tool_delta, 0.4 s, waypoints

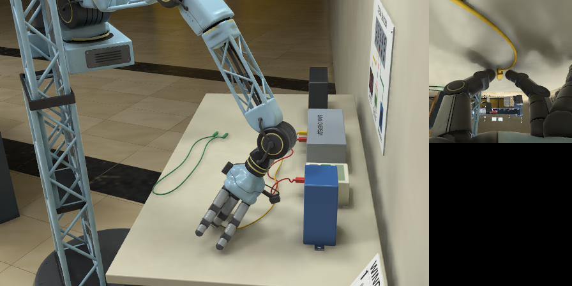R -30 774 1244, -56 82 10, -21 -3 -98, 18, tips 0 -22 176, 30 125 156, 0 20 178, -30 124 157. Base. Camera 1579, -2 41 91, 100 5 0

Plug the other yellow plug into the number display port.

R500499500501500501491t500504500i500500500m500495500r500500500 B500500500
